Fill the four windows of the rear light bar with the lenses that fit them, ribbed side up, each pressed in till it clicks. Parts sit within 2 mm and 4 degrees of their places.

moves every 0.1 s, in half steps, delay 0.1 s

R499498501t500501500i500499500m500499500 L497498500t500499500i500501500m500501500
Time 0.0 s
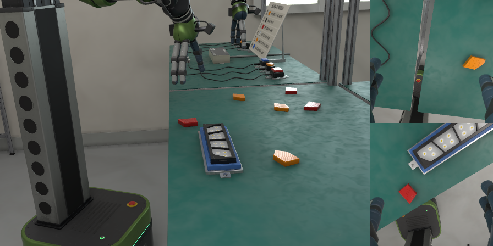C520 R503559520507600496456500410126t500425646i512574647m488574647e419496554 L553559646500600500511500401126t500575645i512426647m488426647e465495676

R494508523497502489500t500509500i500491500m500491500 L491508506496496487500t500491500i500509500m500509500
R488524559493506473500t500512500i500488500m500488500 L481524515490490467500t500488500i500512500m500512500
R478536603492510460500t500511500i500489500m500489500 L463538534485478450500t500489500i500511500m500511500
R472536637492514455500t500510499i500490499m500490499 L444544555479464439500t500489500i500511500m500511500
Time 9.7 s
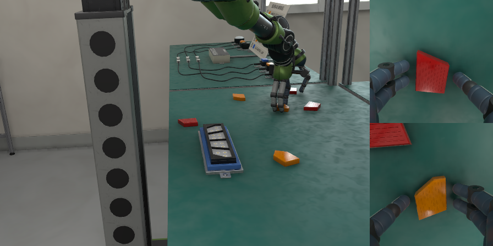C520 R578601572499600498450497413058t500462646i512537646m488537646e522500502 L599602623498600501596502472059t500538645i512463646m488463646e515504595

hold
Rt500509500i500492500m500492500 Lt500492500i500508500m500508500
Rt500512500i500488500m500488500 L499496499t500488500i500512500m500512500
Rt500512500i500488500m500488500 Lt500488500i500512500m500512500
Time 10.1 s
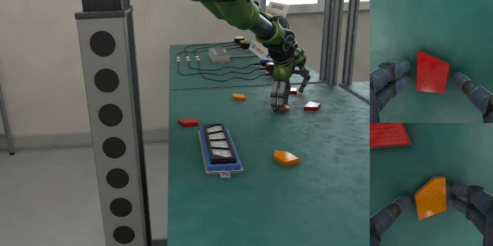C520 R578601572499600498450497413051t500465646i512534647m488534647e522500502 L599602623498600501596502472053t500535645i512466646m488466646e514504595

Rt500504500i500497500m500497500
R499496499t500504499i500498500m500498500 Lt500497500i500501500m500501500
Rt500507498i500496499m500496499 Lt500494498i500503499m500503499
Rt500509497i500494498m500494498 Lt500492497i500505498m500505498
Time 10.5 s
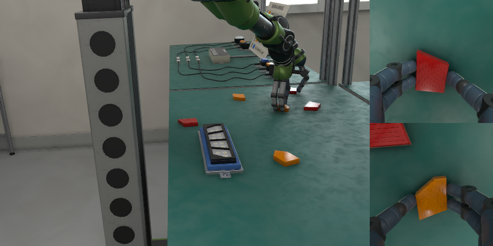C520 R578601572499600498450497413039t500472646i512528647m488528647e521500502 L599602623498600501596502472039t500528646i512472647m488472647e514504595

hold
R499496499t500509498i500492498m500492498 L499494499t500492498i500508498m500508498
R497488497t500508498 L497488497
R496476496509500494500 L493474496504502490500i500508499m500508499
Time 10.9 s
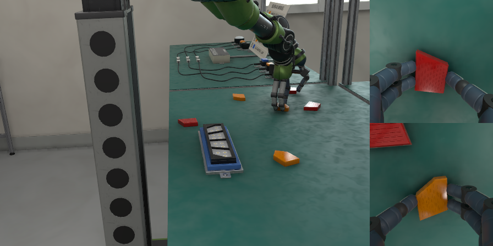C520 R578601572499600498450497413037t500473645i512528646m488528646e521500501 L599601623498600501596502472038t500527645i512472646m488472646e514504595

R492460491519500485500 L486458494509502472500
R489456489523500480500 L482456493510500465500
R490466490517500486500 L485466493509500472500
hold
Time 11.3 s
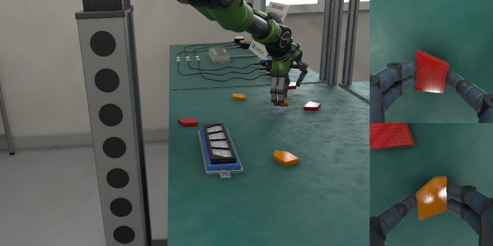C520 R578595571506600507450509414037t500473645i512528646m488528646e515503494 L598596622511599505595491472038t500527645i512473647m488473647e505506591

hold
L501500501
hold
hold
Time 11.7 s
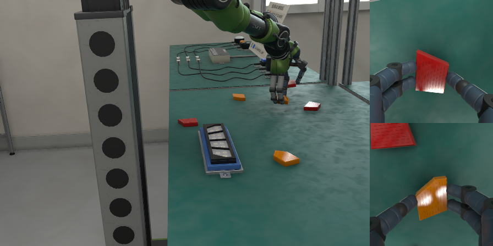C520 R578594571507599509450511414037t500473645i512528646m488528646e513504492 L598595622515599506595488471038t500527645i512473647m488473647e502506589

hold
R483476483506488492500
R472458471513476485500
R458450457517462478500
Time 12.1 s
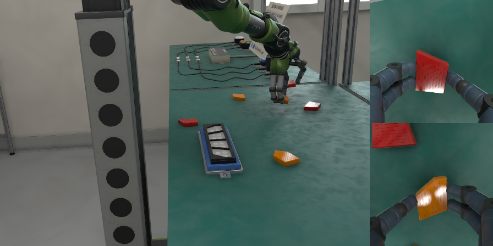C520 R576592569510599511455515412037t500473645i512528646m488528646e509505488 L598594622515599506595488471038t500527645i512473647m488473647e502506589

R448456450517452475500
R437464439513442470500
R428470430507432470500
R416474420499420470500
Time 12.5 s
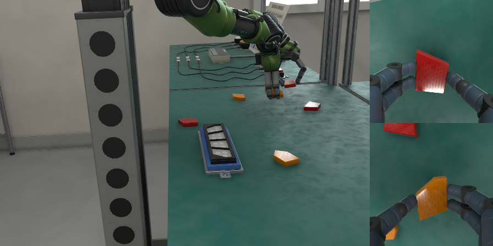C520 R568586562518596522481525405037t500473645i512528646m488528646e500507477 L598594622515599506595488471038t500527645i512473647m488473647e502506589

R409476413492410472500
R400482407485404473500
R398486404480402477500
R396492403478402477500
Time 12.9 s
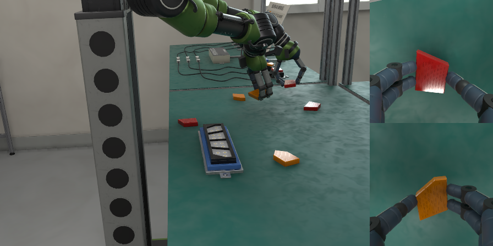C520 R552582546521594527539517410037t500473645i512528646m488528646e483504463 L598594622515599506595488471038t500527645i512473647m488473647e502506589

R398498402478402480500
R398504402476402481500
R399508403473400484500
R400514404468402490500
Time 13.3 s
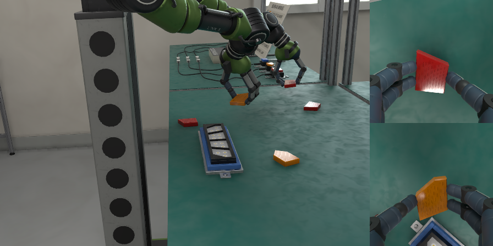C520 R537582532518595527578502438037t500473645i512528646m488528646e476502459 L598594622515599506595488471038t500527645i512473647m488473647e502506589

R406520410462406498500
R416528420456416507500
R431536433455428511500
R455534454465452510500
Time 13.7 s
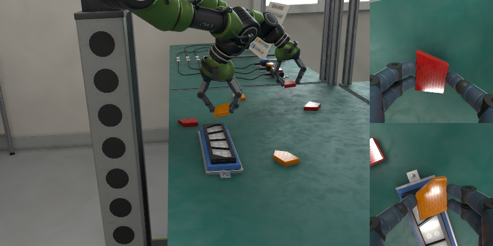C520 R522585518509599515599493486037t500473645i512528646m488528646e473500454 L598594622515599506595488471038t500527645i512473647m488473647e502506589

R478526474479472507500
R490514490
R496506496496496501500
hold
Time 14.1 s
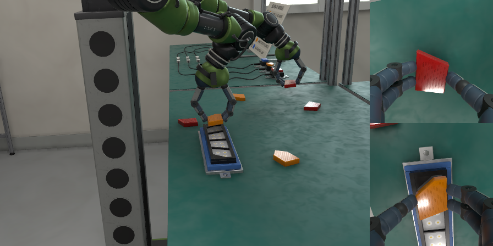C520 R517589513503600504600496503037t500473645i512528646m488528646e478501453 L598594622515599506595488471038t500527645i512473647m488473647e502506589

hold
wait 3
R500500503
R500502503
hold
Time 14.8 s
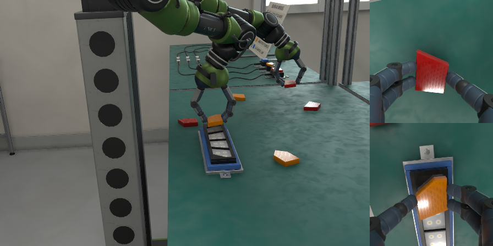C520 R517590513503600503600496503037t500473645i512528646m488528646e478501454 L598594622515599506595488471038t500527645i512473647m488473647e502506589

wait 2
R499500499
R497504494
R497508494
R497512494
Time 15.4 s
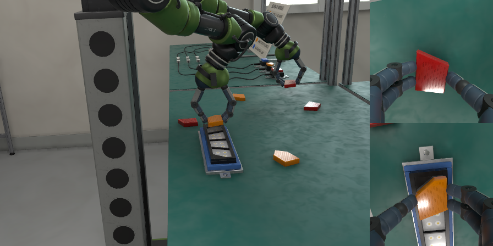C520 R517590513503600503600496503037t500473645i512528646m488528646e478501454 L598594622515599506595488471038t500527645i512473647m488473647e502506589

R497516497
R499516499
R497514500
R499512501
